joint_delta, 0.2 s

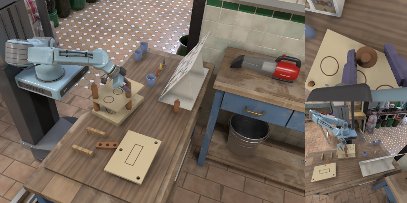R joints 66 60 83 124 -110 40 40, 572 -31 192, 60 29 -75, 41 -91 -2, 42. Torso joints 513. Base. Camera 1038 -972 1049, -25 69 -68, 93 37 4

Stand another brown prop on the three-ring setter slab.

R505485515498531501485508 B500500500
